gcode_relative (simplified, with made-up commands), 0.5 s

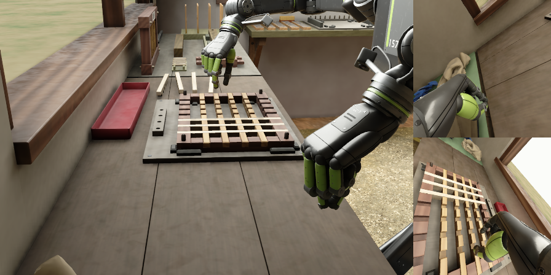R 419 -344 77, 4 1 -100, 73 68 3, 19, tips 15 23 125, 15 70 126, 7 43 74, -10 40 66, -21 39 59. L 443 356 85, -1 -1 -100, -100 -1 1, 0, tips 14 -38 123, 19 -49 125, 6 -44 68, -10 -41 60, -21 -40 55. Base. Camera 706 835 378, -19 -91 -36, -98 20 -1

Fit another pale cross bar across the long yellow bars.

T1 G91 G1 X-10.8 Y-97.7 Z-1.4 A-0.6 B0.6 C-20.9 S18.4
T2 G91 G1 X-0.3 Y-0.1 Z0.2
